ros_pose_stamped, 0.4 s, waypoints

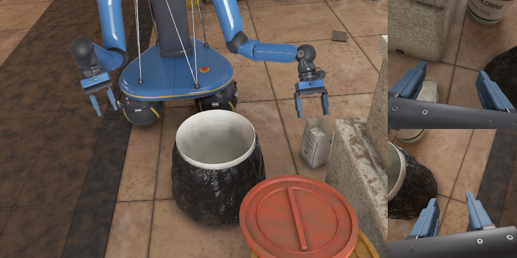R 580 -191 453, 54 28 -80, 46 -89 0, 47. L 515 547 315, 68 5 -74, 7 -100 0, 86. Camera 1479 180 1153, -74 -7 -67, 0 100 -9
right_pose: {position: {x: 0.5800, y: -0.1913, z: 0.4534}, orientation: {x: -0.921, y: -0.225, z: -0.310, w: 0.075}}
right_gripper: {position: 0.0472}
left_pose: {position: {x: 0.5152, y: 0.5468, z: 0.3154}, orientation: {x: -0.931, y: -0.032, z: -0.364, w: 0.014}}
left_gripper: {position: 0.0860}

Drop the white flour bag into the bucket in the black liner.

left_pose: {position: {x: 0.4255, y: 0.6085, z: 0.2516}, orientation: {x: -0.952, y: -0.047, z: -0.302, w: 0.014}}
left_gripper: {position: 0.0940}
